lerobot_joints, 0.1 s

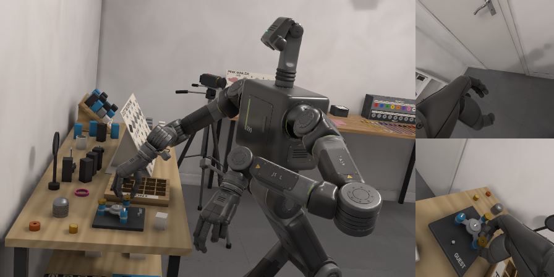R joints 40 35 -57 114 22 -82 56, 455 -120 67, 0 0 -100, 100 8 0, 18, tips 14 30 124, 23 64 125, 6 62 125, -10 43 56, -22 41 51. L joints 33 69 -46 137 32 -98 92, 358 322 134, 0 0 -100, -81 -59 0, 45, tips 15 -17 124, 24 -77 126, 7 -76 126, -10 -40 66, -22 -39 60. Torso joints 331. Base. Camera 832 1214 690, -42 -87 -27, -91 40 14
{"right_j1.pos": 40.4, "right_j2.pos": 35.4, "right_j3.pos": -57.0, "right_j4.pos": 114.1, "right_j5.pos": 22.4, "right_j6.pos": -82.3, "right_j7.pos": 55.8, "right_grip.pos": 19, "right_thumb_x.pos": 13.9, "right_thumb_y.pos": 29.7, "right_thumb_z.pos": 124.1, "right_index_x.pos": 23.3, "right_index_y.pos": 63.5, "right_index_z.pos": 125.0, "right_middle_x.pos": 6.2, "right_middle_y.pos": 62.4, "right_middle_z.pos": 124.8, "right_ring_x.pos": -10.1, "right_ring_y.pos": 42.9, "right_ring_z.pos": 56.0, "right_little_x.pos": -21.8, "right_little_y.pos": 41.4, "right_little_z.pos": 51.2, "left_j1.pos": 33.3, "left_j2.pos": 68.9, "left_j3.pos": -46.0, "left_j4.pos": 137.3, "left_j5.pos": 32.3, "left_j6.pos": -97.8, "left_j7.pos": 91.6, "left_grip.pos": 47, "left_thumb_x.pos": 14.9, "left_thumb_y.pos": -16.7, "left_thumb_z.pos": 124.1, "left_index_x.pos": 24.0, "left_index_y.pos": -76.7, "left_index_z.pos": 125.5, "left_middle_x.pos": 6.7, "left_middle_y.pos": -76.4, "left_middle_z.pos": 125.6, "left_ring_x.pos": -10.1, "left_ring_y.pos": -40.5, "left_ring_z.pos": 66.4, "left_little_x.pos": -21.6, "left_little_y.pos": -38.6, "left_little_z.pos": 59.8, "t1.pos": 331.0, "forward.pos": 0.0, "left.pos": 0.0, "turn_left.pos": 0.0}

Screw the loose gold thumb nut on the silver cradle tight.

{"right_j1.pos": 39.1, "right_j2.pos": 26.5, "right_j3.pos": -56.1, "right_j4.pos": 111.6, "right_j5.pos": 10.8, "right_j6.pos": -99.9, "right_j7.pos": 73.5, "right_grip.pos": 4, "right_thumb_x.pos": 16.9, "right_thumb_y.pos": 49.2, "right_thumb_z.pos": 118.1, "right_index_x.pos": 22.4, "right_index_y.pos": 55.1, "right_index_z.pos": 122.0, "right_middle_x.pos": 5.9, "right_middle_y.pos": 53.2, "right_middle_z.pos": 120.8, "right_ring_x.pos": -10.2, "right_ring_y.pos": 43.3, "right_ring_z.pos": 55.8, "right_little_x.pos": -21.1, "right_little_y.pos": 40.5, "right_little_z.pos": 51.9, "left_j1.pos": 33.3, "left_j2.pos": 69.0, "left_j3.pos": -46.0, "left_j4.pos": 137.3, "left_j5.pos": 32.3, "left_j6.pos": -97.7, "left_j7.pos": 91.6, "left_grip.pos": 47, "left_thumb_x.pos": 15.0, "left_thumb_y.pos": -16.8, "left_thumb_z.pos": 124.1, "left_index_x.pos": 24.0, "left_index_y.pos": -76.2, "left_index_z.pos": 124.8, "left_middle_x.pos": 6.7, "left_middle_y.pos": -76.4, "left_middle_z.pos": 125.0, "left_ring_x.pos": -10.2, "left_ring_y.pos": -40.6, "left_ring_z.pos": 66.5, "left_little_x.pos": -21.3, "left_little_y.pos": -38.6, "left_little_z.pos": 59.8, "t1.pos": 331.1, "forward.pos": 0.0, "left.pos": 0.0, "turn_left.pos": 0.0}
